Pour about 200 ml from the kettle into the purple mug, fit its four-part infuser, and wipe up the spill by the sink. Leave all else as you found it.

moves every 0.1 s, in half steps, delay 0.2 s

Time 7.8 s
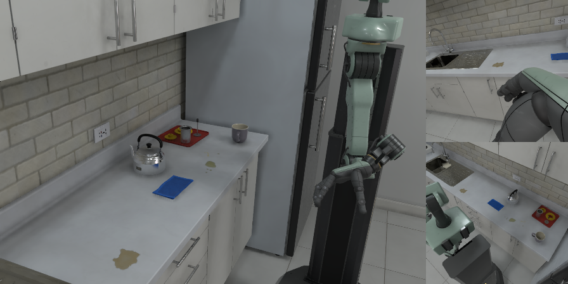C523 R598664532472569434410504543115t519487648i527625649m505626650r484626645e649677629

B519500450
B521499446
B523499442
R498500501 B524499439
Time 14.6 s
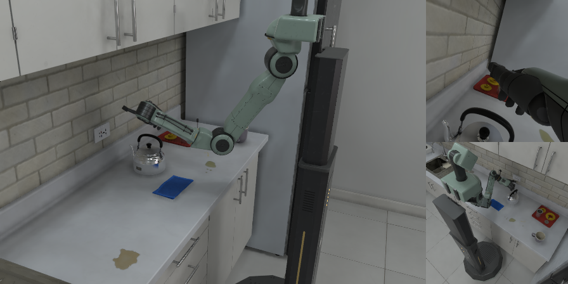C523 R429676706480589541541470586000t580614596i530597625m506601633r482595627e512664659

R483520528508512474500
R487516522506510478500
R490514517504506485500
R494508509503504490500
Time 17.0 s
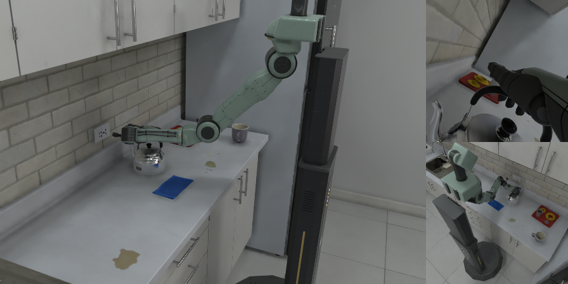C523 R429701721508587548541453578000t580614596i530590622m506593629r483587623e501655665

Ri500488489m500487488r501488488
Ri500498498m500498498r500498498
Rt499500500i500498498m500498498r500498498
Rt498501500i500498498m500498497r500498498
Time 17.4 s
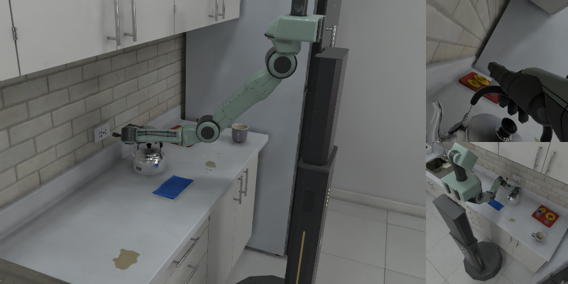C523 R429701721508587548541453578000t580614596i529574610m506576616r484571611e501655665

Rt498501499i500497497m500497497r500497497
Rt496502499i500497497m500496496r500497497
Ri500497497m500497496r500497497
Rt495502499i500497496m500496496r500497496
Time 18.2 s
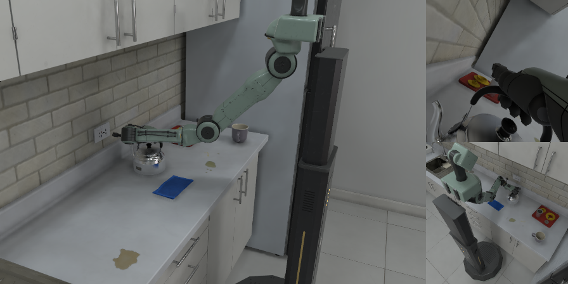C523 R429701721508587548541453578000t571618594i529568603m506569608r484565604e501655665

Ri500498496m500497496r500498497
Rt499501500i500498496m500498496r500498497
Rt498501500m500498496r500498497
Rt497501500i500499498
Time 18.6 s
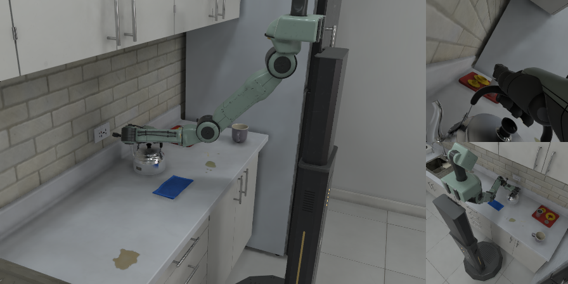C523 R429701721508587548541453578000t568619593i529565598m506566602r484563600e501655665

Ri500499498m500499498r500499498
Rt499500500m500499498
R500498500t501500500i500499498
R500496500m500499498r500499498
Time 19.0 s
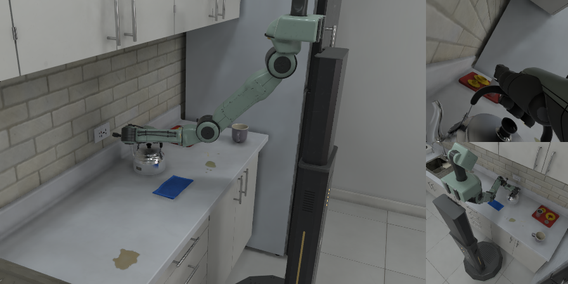C523 R429701721508587548541453578000t565620593i529564596m507564599r484561597e501655665

R500494500i500499498m500499498
R500492500
R500490500m500500498r500499498
R502488499i500499498m500499498
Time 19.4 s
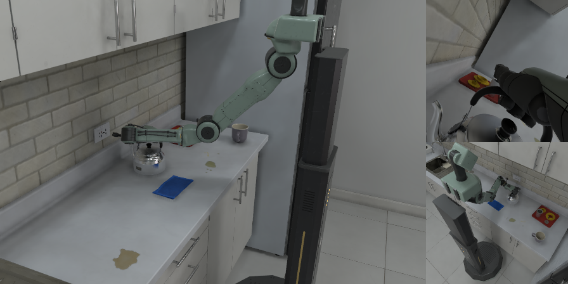C523 R429701722508587548541453578000t566620593i529562594m507563597r484560595e501655665

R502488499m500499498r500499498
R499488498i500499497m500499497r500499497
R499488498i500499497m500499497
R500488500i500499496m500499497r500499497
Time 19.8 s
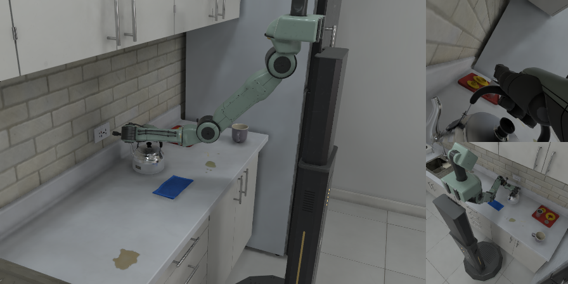C523 R429699721508587548541453578000t566620593i529561593m507562594r484559593e501655664

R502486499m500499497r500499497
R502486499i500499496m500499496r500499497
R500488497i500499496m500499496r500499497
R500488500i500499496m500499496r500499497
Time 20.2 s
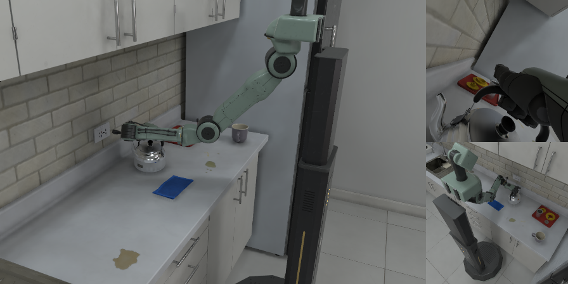C523 R429697721508587548541453578000t566620593i529559590m507560590r484558589e501655664

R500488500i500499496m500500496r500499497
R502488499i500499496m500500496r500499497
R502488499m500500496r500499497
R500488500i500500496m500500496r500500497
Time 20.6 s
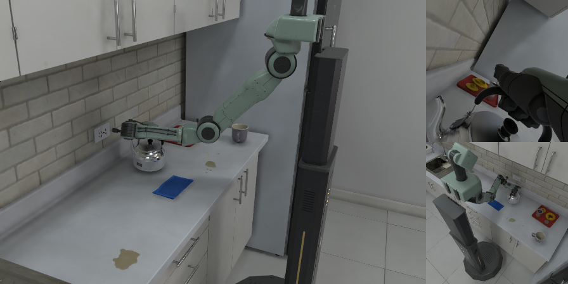C523 R429695721508587548541453578000t566620593i529557585m507559585r484557585e501655664

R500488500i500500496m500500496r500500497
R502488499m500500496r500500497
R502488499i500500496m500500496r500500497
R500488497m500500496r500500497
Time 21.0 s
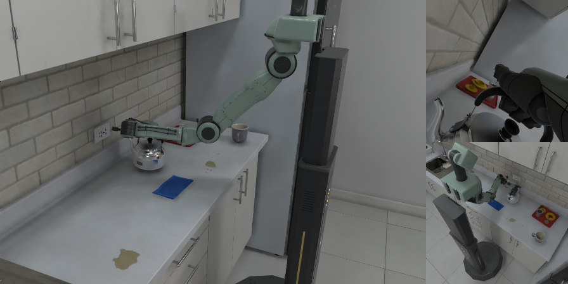C523 R429693722508587549541453578000t566620593i529556582m507558581r484556582e501655664

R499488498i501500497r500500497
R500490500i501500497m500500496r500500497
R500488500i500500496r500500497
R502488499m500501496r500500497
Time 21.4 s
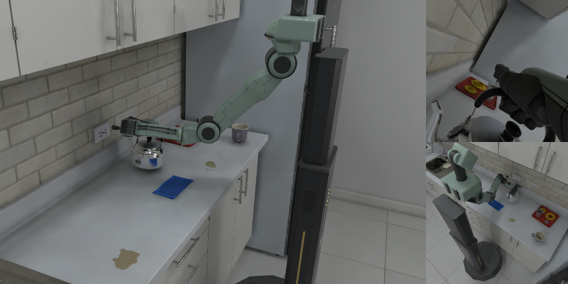C523 R428691721508587549541452578000t566620593i530555580m507557578r484556579e501655664

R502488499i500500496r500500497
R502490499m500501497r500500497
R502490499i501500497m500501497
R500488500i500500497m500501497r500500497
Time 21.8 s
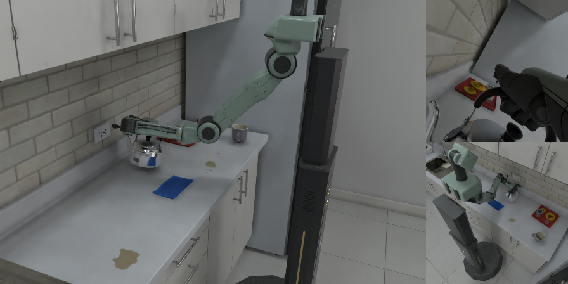C523 R429690721508587549541452578000t566620593i529554577m507556574r484555575e501655664

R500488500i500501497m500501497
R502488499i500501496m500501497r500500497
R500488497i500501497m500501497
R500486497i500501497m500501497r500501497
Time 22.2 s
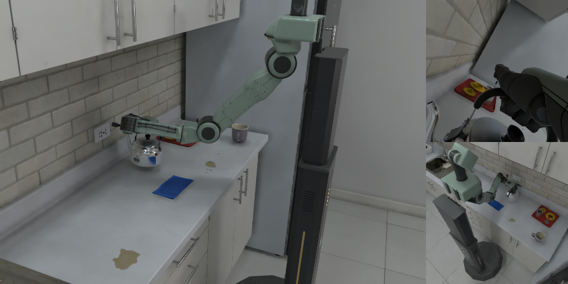C523 R429688722508587549541452578000t566620593i529553575m507555572r484554573e501655664

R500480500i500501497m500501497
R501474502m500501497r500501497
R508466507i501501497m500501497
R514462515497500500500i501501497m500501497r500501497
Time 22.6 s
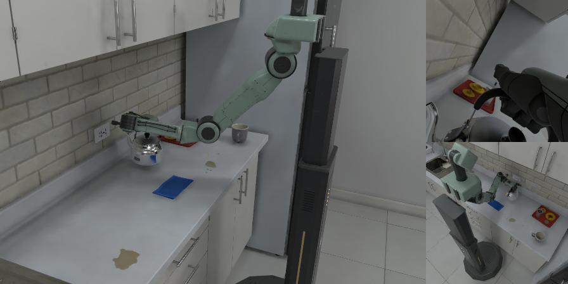C523 R428685722508587549541452578000t566620593i529552573m507554570r484554571e501655664

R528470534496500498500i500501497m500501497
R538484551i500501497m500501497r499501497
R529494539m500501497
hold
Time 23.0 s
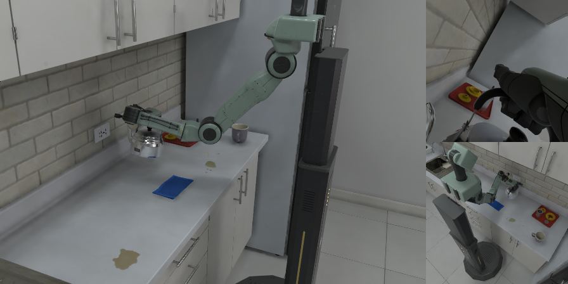C523 R434679728509587548540453579000t566620593i529551571m507554568r484553568e505658668

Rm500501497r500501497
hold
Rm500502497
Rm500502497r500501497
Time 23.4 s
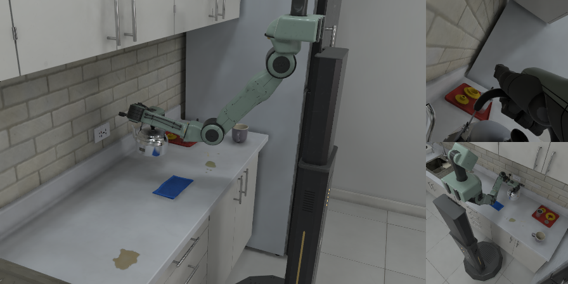C523 R435679730509587548540453578000t566620593i529550569m507553566r484552566e506659668

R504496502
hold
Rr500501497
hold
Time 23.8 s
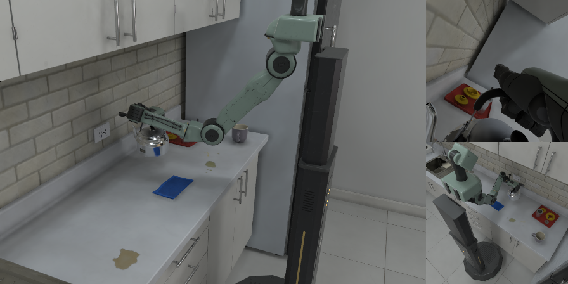C523 R435679731509587548540453578000t566620593i530550569m507553565r484551565e506659668

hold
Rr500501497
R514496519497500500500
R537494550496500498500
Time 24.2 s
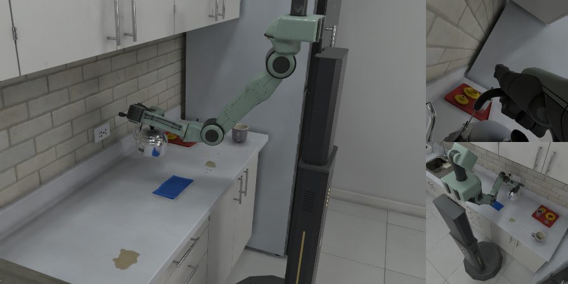C523 R435679730509587548540452578000t566620593i530550569m507553564r484551563e506659668

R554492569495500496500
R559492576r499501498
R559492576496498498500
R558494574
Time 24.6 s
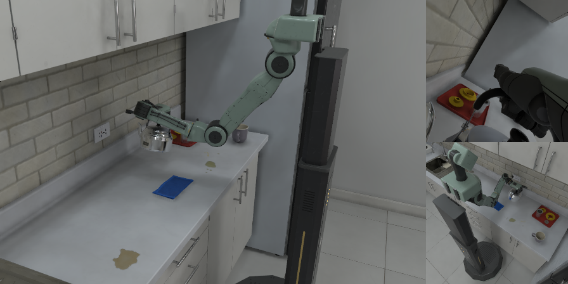C523 R445678744511588547539453579000t566620593i530550569m507552564r484550562e513663674

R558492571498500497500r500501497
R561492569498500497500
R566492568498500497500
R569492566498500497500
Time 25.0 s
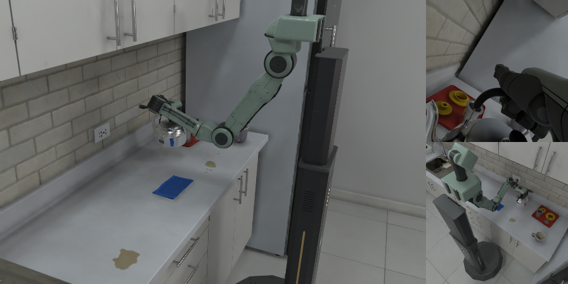C523 R458678760512588545537454580000t566620593i530550569m507552564r484550561e521668680

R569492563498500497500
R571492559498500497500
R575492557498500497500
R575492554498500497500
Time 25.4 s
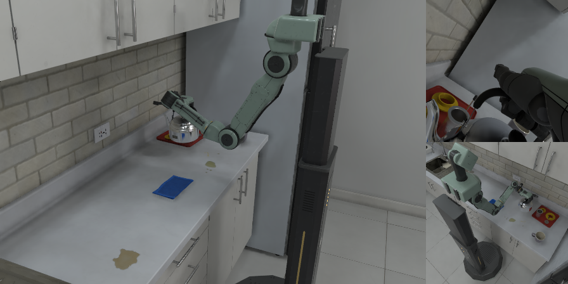C523 R476677776515589544536454581000t566620593i530550570m507552564r484550561e529671684

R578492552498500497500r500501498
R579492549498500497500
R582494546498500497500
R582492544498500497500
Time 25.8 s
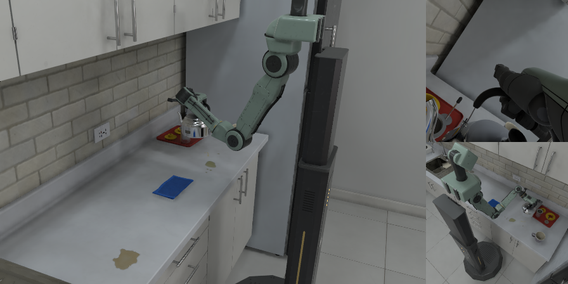C523 R491676786517589543535454582000t566620593i530550570m507552563r484550561e538673687

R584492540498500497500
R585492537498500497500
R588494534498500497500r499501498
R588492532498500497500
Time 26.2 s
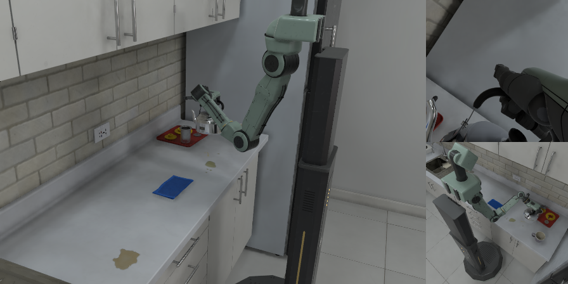C523 R512675796519589541533454583000t566620593i530550570m507552563r484550561e546675688

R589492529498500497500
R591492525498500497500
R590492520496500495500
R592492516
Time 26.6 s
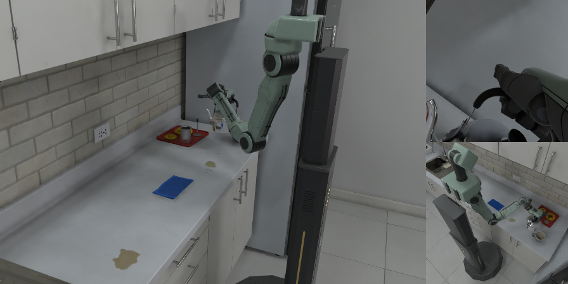C523 R530674802521589541532455583000t566620593i530550570m507552563r484550561e553677688

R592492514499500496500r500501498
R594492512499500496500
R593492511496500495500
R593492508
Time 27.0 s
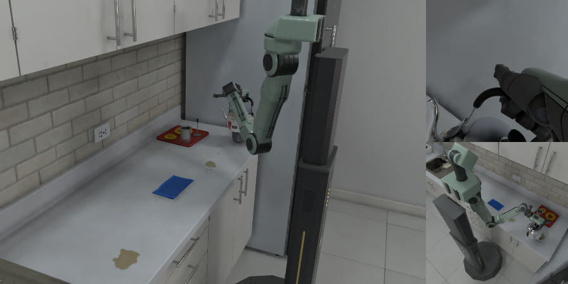C523 R550673806523589540530454584000t566620593i530550570m507552563r484550560e560679686

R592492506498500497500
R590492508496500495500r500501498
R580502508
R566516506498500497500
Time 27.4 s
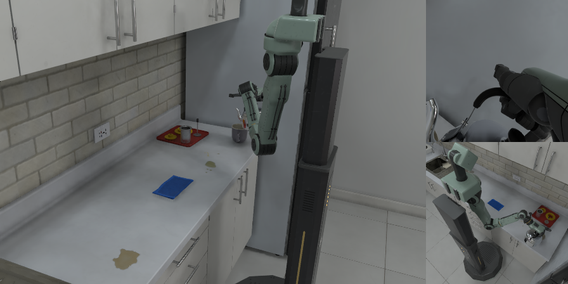C523 R571673808526589538528455585000t566620593i530550570m507552563r484550560e566679686

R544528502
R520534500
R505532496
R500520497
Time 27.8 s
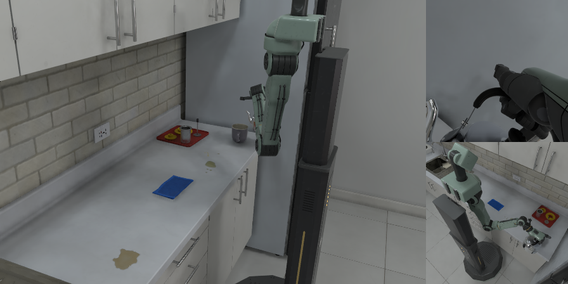C523 R582679809527589538528455585000t566620593i530550570m507552563r484550560e569680683

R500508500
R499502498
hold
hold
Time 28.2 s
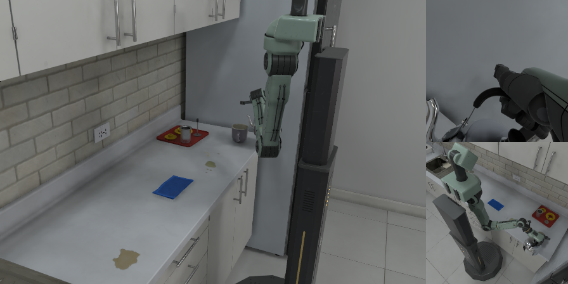C523 R582682809527588538528455585000t566620593i530550570m507552563r484550560e569680681

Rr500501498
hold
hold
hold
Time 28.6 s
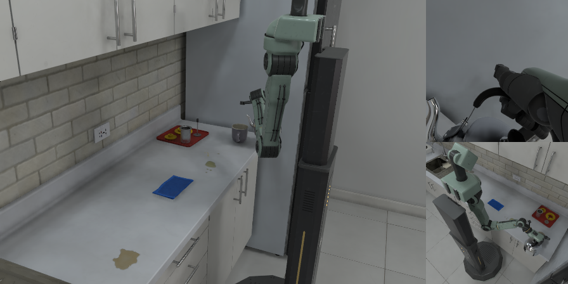C523 R582682809527588538528455585000t566620593i530550570m507552563r484550560e569680681

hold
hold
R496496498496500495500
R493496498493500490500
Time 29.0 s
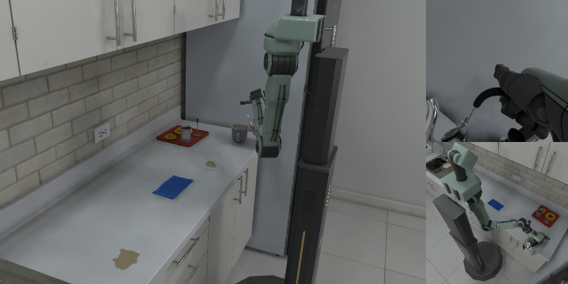C523 R582682809527588538528455585000t566620593i530550570m507552563r484550560e569680681

R487498500488500484500
R484502502484500479500
R481506504484500475500
R479508506483500473500
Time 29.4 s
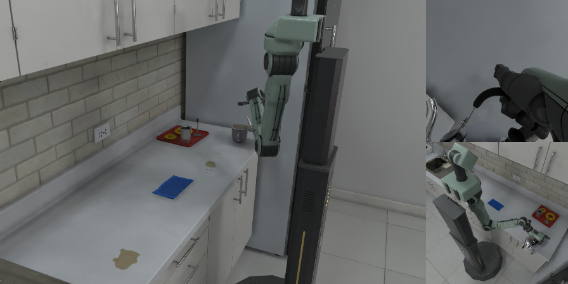C523 R580683809537587532523458588000t566620593i530550570m507552563r484550560e567679684

R480506507482500476500
R482500506486500481500
R487496502489500486500
R493494500493498490500
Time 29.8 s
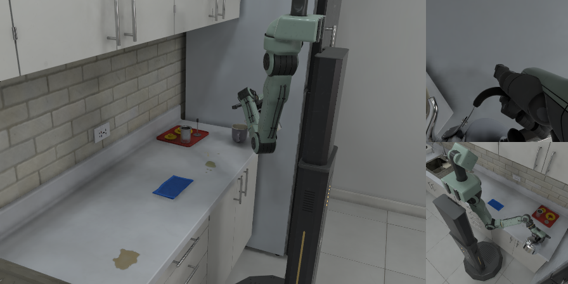C523 R576684810553582523516464592000t566620593i530550570m507552563r484550560e564678689

R497496500495498494500
R498496501496500498500
hold
R499496498
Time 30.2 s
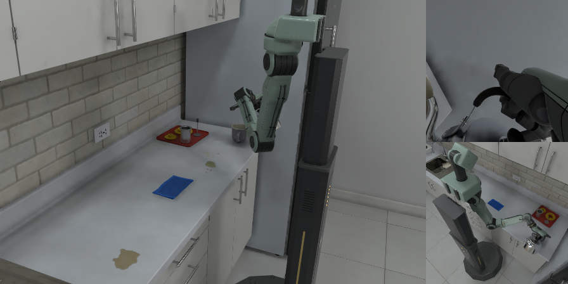C523 R576684810557580521513466593000t566620593i530550570m507552563r484550560e563678691

hold
hold
R498494501496500495500
R495492504493500490500
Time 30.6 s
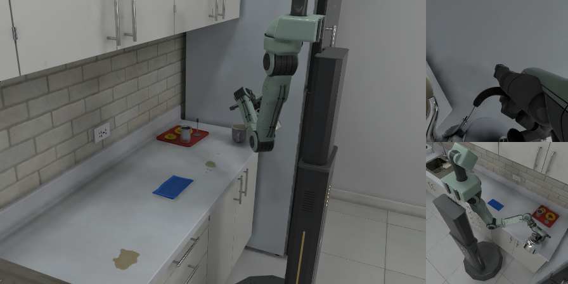C523 R576684810557580521514466593000t566620593i530550570m507552563r484550560e563677691

R491492504492500489500
R491492504490500487500
R492492503490500487500
R492492503492500489500r500502498
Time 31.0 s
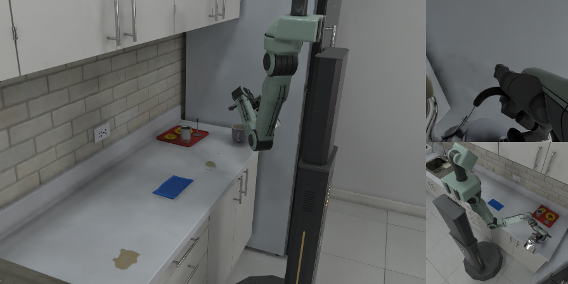C523 R575683811563576518511469594000t566620593i530550570m507552563r484549560e561676694

R494494499t501499500
Rt504498501
R499496498497500500500
hold
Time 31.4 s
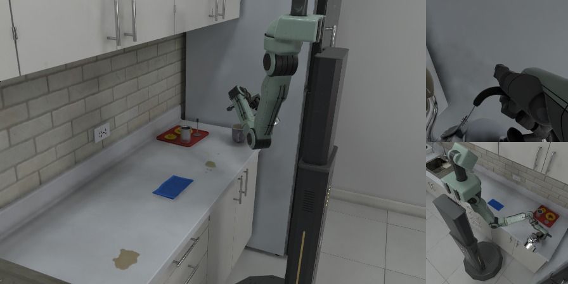C523 R574682811567573516509471595000t568619593i530550570m507552563r484550560e560676695

hold
R497496502494500495500
R494492505490500490500
R491490504490500487500
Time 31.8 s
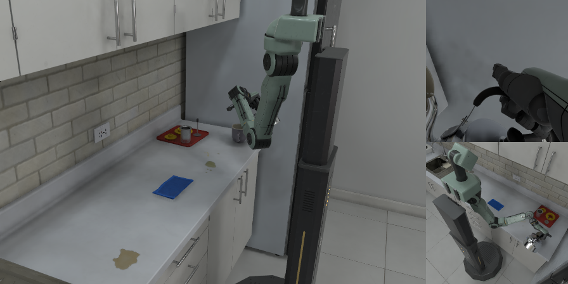C523 R574682812568572514509472596000t570618594i530550570m507552563r484550560e559675696

R490490503490500487500
R490492503490500487500
R491490504492500489500t503499501
hold
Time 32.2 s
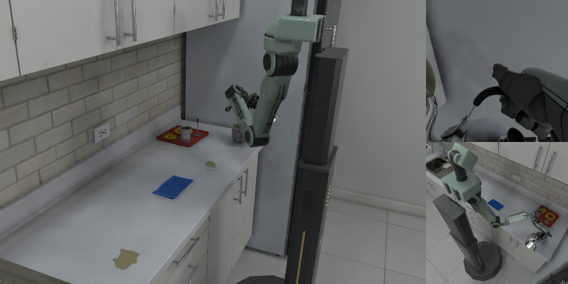C523 R572680813574566510507477597000t570618594i530550570m507552563r484550560e557674699

R497496500t504498501
Rt504498501
Rt506497501
hold
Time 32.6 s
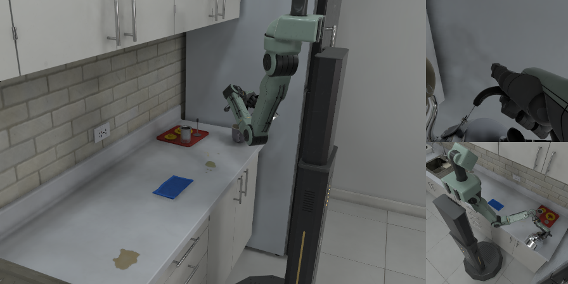C523 R571680813576564509506479598000t575616595i530551570m507552563r484550560e556673701

hold
R497498500498500497500
R496496501496502495500
R496494501495502494500
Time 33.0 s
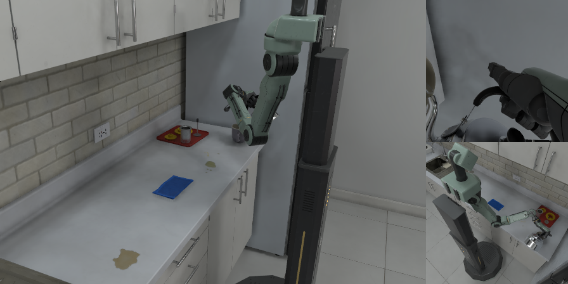C523 R571680813577564509506479598000t579614596i530551570m507552563r484550560e556673701

R496494501
R496496501495498496500
R496496501495498496500
hold
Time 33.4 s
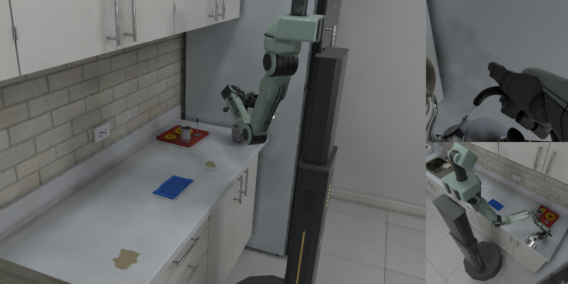C523 R570679813579561508506480598000t579614596i530551570m507552563r484550560e555673702

hold
hold
hold
R502496499
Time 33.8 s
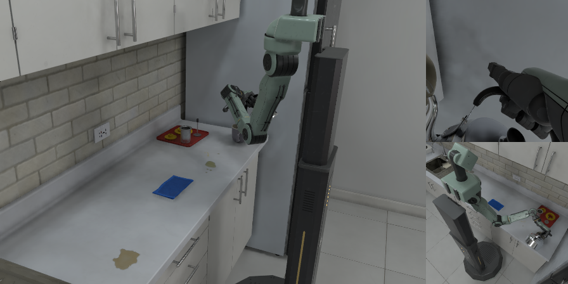C523 R570679814579561508505481598000t579614596i530551570m507552563r484550560e555673702

R502496499498502497500
R499496498
hold
hold
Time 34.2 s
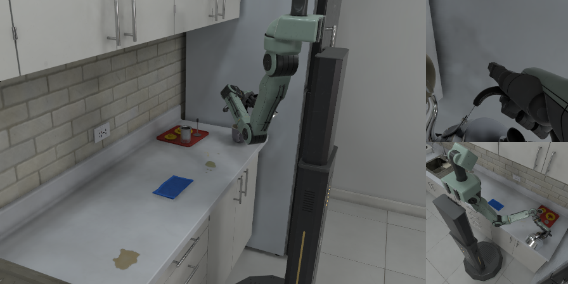C523 R570679814580560507506481598000t579614596i530551570m507552563r484550560e555672702

hold
hold
R500496500497498500500
R498496501
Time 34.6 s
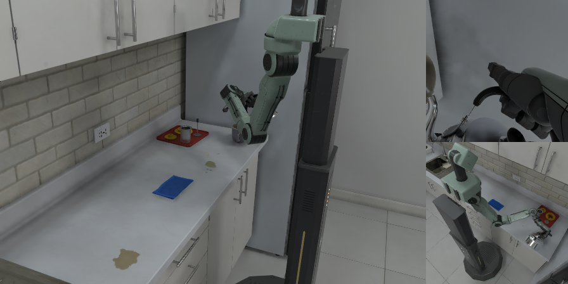C523 R570679814580560507506481598000t579614596i530551570m507552563r484550560e555672702

hold
R499498498497500500500
R499496498
hold
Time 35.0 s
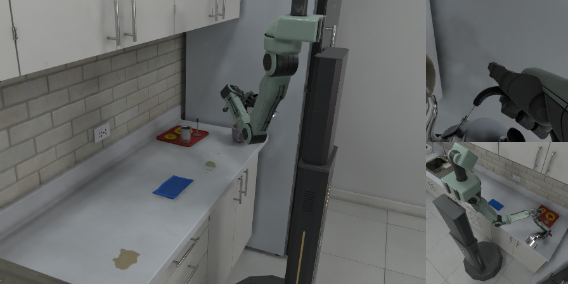C523 R570679814580560507505482598000t579614596i530551570m507552563r484550560e555672702

hold
hold
R497498500498500497500
R497500500
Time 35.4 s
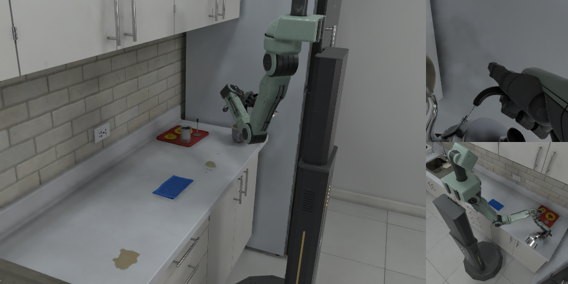C523 R570678814580560507505482598000t579614596i530551570m507552563r484550560e555672703

hold
R497496500497500500500
R497496500496500498500
hold
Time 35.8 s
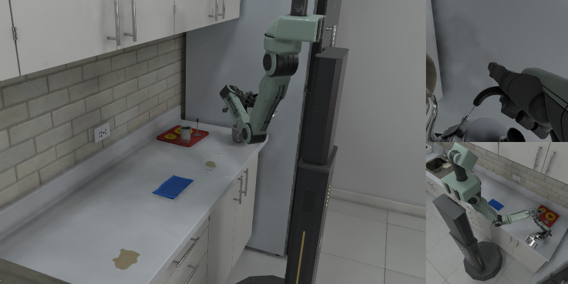C523 R570679814581558507505482598000t579614596i530551570m507552563r484550560e554672703

hold
hold
R499496498
R499496498499500498500
